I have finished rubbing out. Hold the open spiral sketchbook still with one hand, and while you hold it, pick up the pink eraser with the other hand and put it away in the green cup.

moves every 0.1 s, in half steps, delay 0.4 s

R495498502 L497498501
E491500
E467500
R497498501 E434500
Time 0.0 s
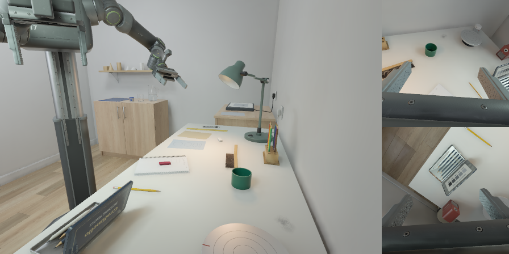C515 R420492370500600500588500547110e363463410 L479509480553548430427483433110e441455586

E401500
E378500
E368500
E374500
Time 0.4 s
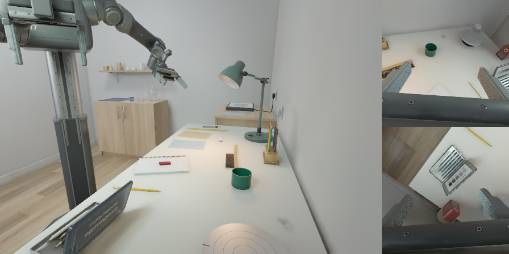C515 R420492370500600500588500547110e363463410 L479509480553548430427483433110e441455586

E394500
E427500
hold
hold
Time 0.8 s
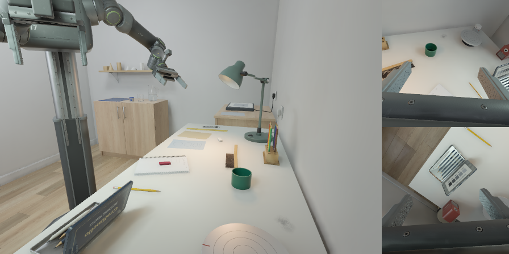C515 R420492370500600500588500547110e363463409 L479509480553548430427483433110e441455586

hold
hold
hold
hold
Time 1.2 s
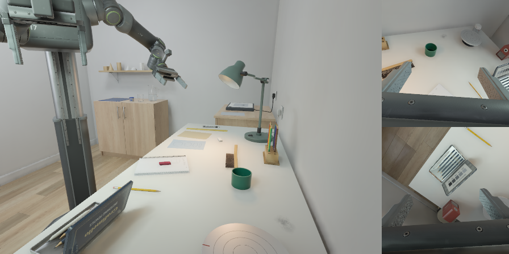C515 R420492370500600500588500547110e363463409 L479509480553548430427483433110e441455586

hold
R502512515509508495460 L500496496497490506500
R509524529518516492460 L504492491494478515500
R512530534523520492460 L506490485495472519500
R512528539525522491500 L506492483492466523500
R513526541525522491500 L506490478490460528500
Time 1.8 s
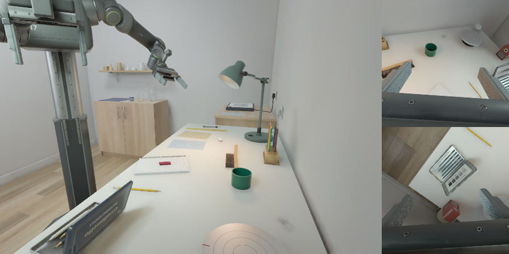C515 R420493370500600501589499546110e363463409 L479509480553548431428483433110e441455586

R512522542527522492460 L505488477491454533500
R511520540528522493460 L504488475490450535500
R510518538527522494460 L500490475489446538500
R510516538528522496460 L490490482487444539500
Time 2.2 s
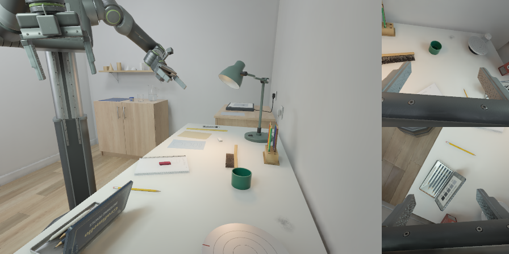C515 R423499378508598518594487531093e362466410 L481508476560554441450468419110e441464582

R510512538529522498460 L477494495489446538500
R507508537527522499461 L468500513489446538500
R505506538528520501500 L465508528489444538500
R507504537528520501500 L467510535488446536500
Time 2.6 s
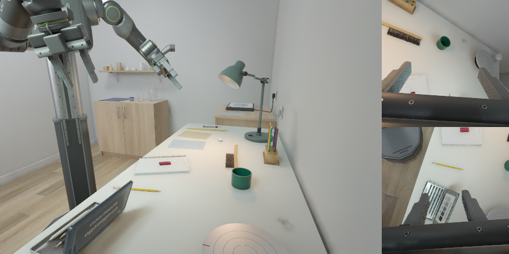C515 R427505388518591538597478507038e360470411 L482505470562570463502452413110e447483562

R508502535528520501500 L468512534490448535500
R507502533529520502500 L470512533490450535500
R505500529530520504500 L471510530489452534500
R504498528530520504500 L471510530489452534500
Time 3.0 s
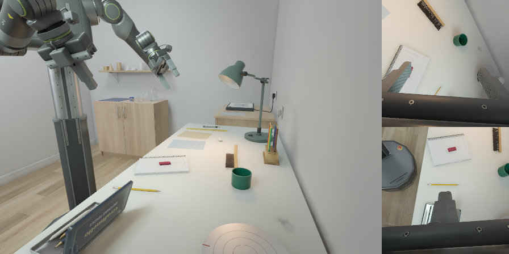C515 R429506395524582552597478489000e359472411 L476507474552582478545451425110e449486555

R502496529530518504500 L468510529489452534500
R502494529530518504500 L468510529489452534500
R505492525531518506500 L470508528489452534500
R504492523531516506500 L472506524490458531500
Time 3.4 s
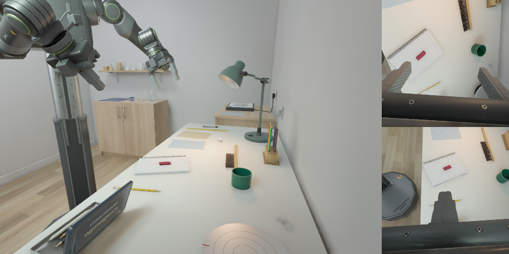C515 R432507401531570564594485470000e357474412 L470509480535593488580463453110e456478557

R503490521531516506500 L477506520492462527500
R501490518529514507500 L479506516494468522500
R501490513524512507500 L483502514494476517500
R499494510514508504500 L489500509497488511500
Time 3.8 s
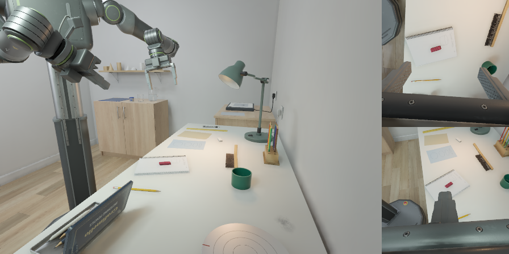C515 R433506407538555574589498455000e356477413 L464512487515598489598484488110e464459564

L495498503499496503500
L498498501
hold
hold
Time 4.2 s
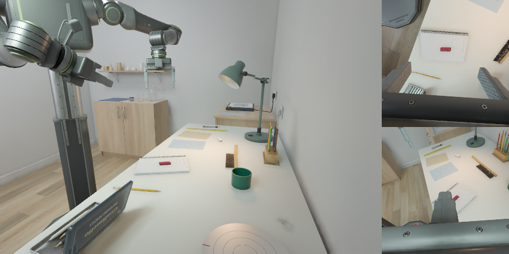C515 R434504410543542580584513447000e354479414 L460513490502599487599499510110e468441567

hold
R494496501 L495498503
R492496502 L493496504
hold
R495498503
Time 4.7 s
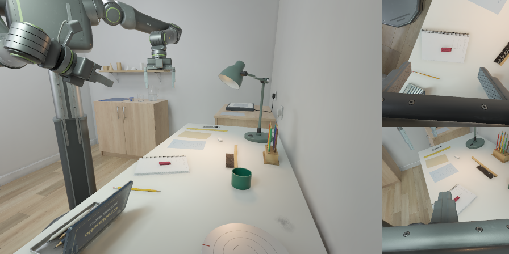C515 R434505410544542580584513447000e354479414 L460513490502599487599500511110e468440567

hold
hold
hold
R496504502e504500495 L496504502e500508500
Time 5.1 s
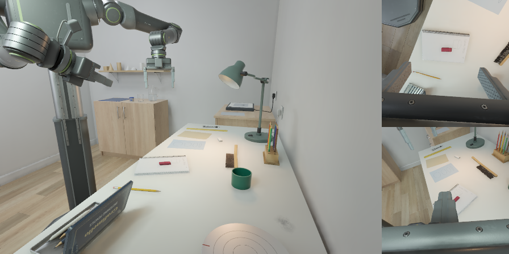C515 R434504411544542580584513447000e354480414 L460513490502599487599500511110e469439567

R496512502e504508495 L496514502e500518500
R496522502e504518495 L498522501e502526499
R496528502e503526496 L498528501e501532497
R496536502e503532496 L496536502e500544500
R496544502e503534496 L496544500e495560503
R496550502e503536494 L496550500e489574504
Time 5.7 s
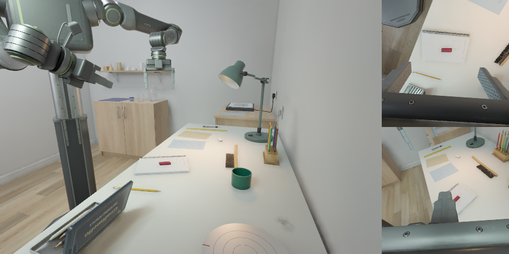C515 R434506411544542580584513447000e354481414 L460515490502599486599500511110e468441567

R496546500e503536494 L498546501e492564502
R496540500e503534496 L498540501e499546498
R496536502e503534496 L498536501e504538498
R496538502e503534496 L496538502e502542499
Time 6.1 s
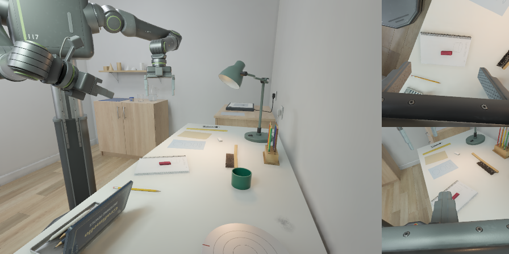C515 R434515411544542580584513447000e354489414 L460523490502599487599500511110e468451568

R495540503e503534496 L496540502e500546500
R497540502e503534496 L497540502e497548499
R497536502e503534496 L498538501e501542497
R497538502e503534496 L498538501e501544497
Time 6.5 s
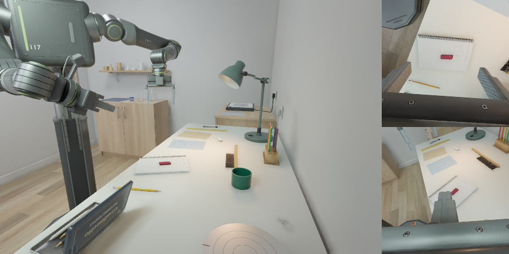C515 R434525411544542580584513447000e354499414 L460534490502599486599500511110e467462568

R496538502e503534496 L498536501e501542497
R496536502e503534496 L497536499e502540499
R496538502e503534496 L496538500e500544500
R496538502e503534496 L496538502e502542499
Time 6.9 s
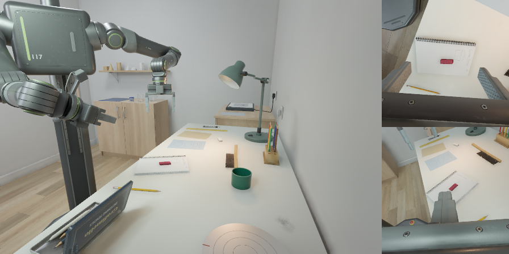C515 R434535411544542580584513447000e354510414 L460544490502599487599500511110e467474568

R496538502e503534496 L498538501e500542500
R496536500e503534496 L498536501e502540499
R496536500e503534496 L496538502e500542500
R496538502e503534496 L496540502e500544500
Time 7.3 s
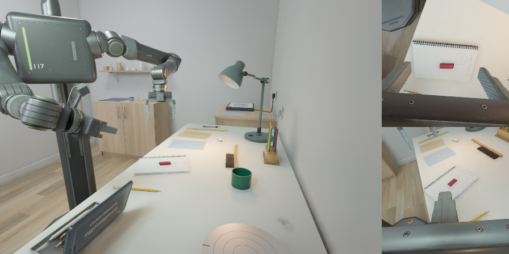C515 R434543411544542580584513447000e354517414 L460552490502599486599500511110e467481568

R496538502e503536496 L498538501e502542499
R496538502e503534496 L498538501e499544498
R496538502e503534496 L498538501e500542500
R496536502e503534496 L498536501e502538499
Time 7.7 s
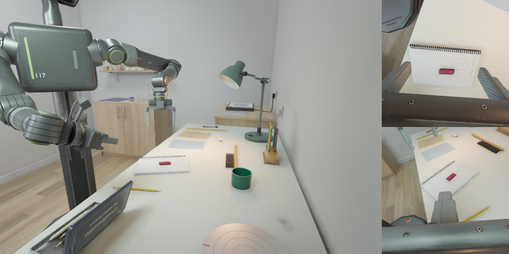C515 R434552411544542580584513447000e354526414 L460561490502599486599500511110e467489568

R496536502e503534496 L496536502e502540499
R496538502e503534496 L496538502e500544500
R496538502e503534496 L498538501e500542500
R496532502e503534496 L498532501e505532497
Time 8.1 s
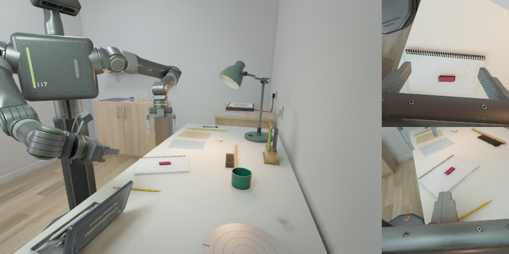C515 R434561411544542580584513447000e354535414 L460570490502599486599500511110e467498568

R498524501e503532496 L498524501e512512493
R498516501e503524496 L496516502e511506494
R496508502e503508496 L496508500e504508498
hold
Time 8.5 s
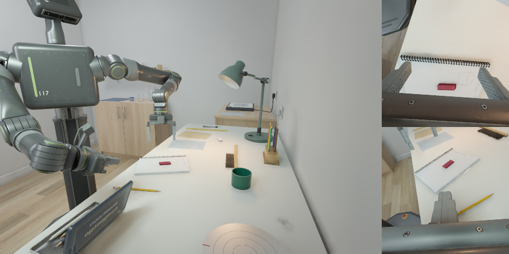C515 R434570411544542580584513447000e354544414 L460579490502599486599500511110e467507568

hold
hold
hold
L502522499
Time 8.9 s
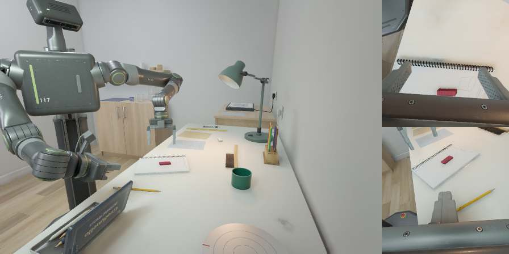C515 R434574411544542580584513447000e354550414 L459583490502599487599500511110e469508567

L504546498
L502554499
L500550500
L497540499
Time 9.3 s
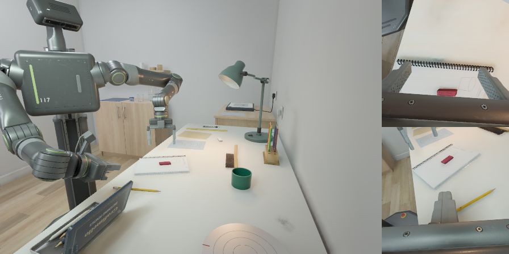C515 R434574411544542580584513447000e354550414 L459583490502599486599500511110e469509567

L496528497
L499514487
L503504473
L504500457
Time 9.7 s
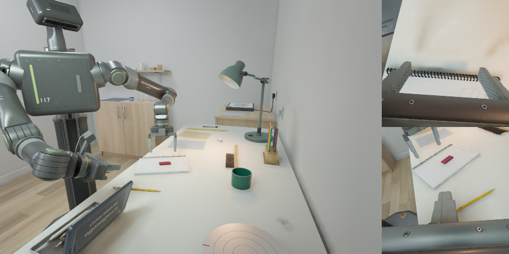C515 R434574411544542580584513447000e354550415 L460594490501599486599500511110e458532570

L504498445
L505498435
L504498434
L505498443
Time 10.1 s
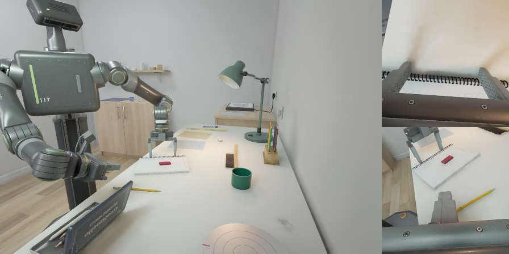C515 R434574411544542580584513447000e354550414 L461598485502599487599500511110e452546564

L503498452
R496498502 L503498464
L501496477
L498488492
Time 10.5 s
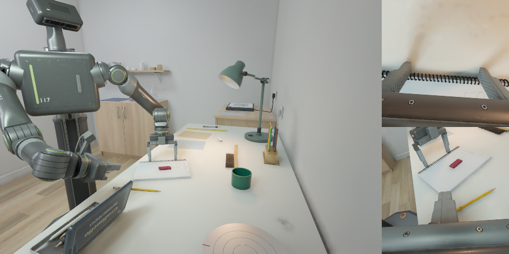C515 R434574411544542580584513447000e354550414 L462598473501599487599500511110e450558551

L499478503497500499500
L508468498495502496500
L515462485494506490500
L517464472491512484500
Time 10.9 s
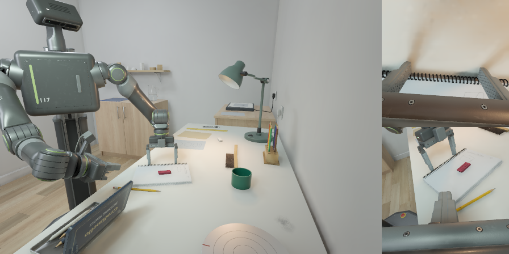C515 R434574411544542580584513447000e354550415 L463598465502599487599500511110e448564540

L516470466492518482460
L513476465493522479460
L512482468495524478460
L513484470496524477460
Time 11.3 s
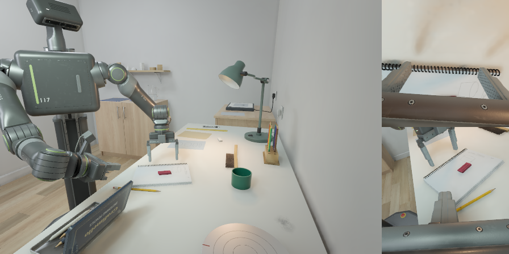C515 R434574411544542580584513447000e354550415 L465592463505599484600496509110e453561540

L510482469496524477460
L509482467498524476470
L509482467500524475500
L508482468502524474500
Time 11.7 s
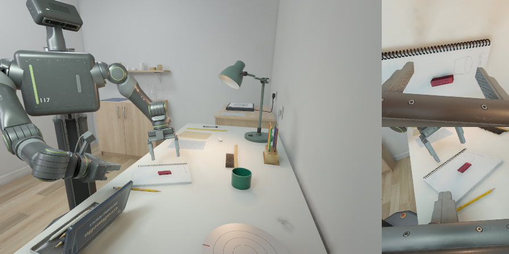C515 R434574411544542580584513447000e354550415 L469586456517596477598481493094e452564535

L506482469504524475500
L502482471504522475500
L502484474507522476500
L501484477512522475500
